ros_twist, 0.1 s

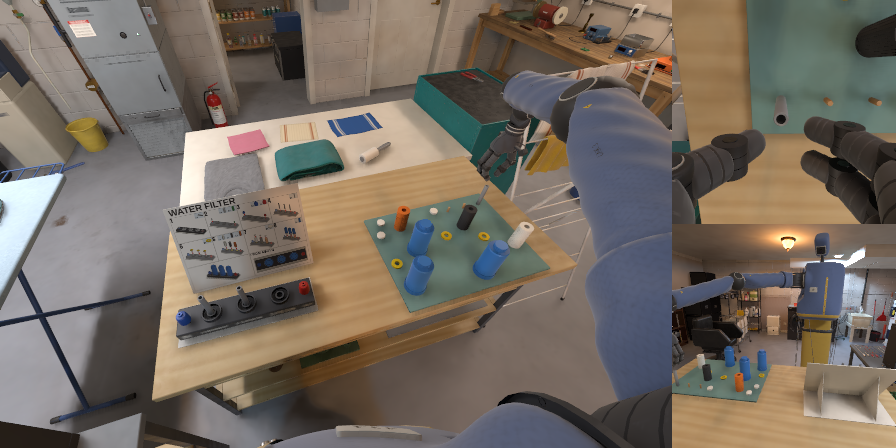R 923 -770 176, 0 2 -100, -8 100 2, 30, tips 0 -27 177, 15 25 178, -15 25 178. Head -9 48. Camera 138 -22 878, 66 -10 -75, -16 -99 0

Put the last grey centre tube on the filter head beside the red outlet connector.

twist: {linear: {x: 0.008, y: -0.010, z: -0.058}, angular: {x: 0.00, y: 0.00, z: 0.00}}
gripper: {position: 0.030}
thumb: {thumb_x: 0.000, thumb_y: 0.000, thumb_z: 0.000}
index: {index_x: 0.000, index_y: 0.000, index_z: 0.000}
middle: {middle_x: 0.000, middle_y: 0.000, middle_z: 0.000}
head: {pan: 0.00, tilt: 0.00}
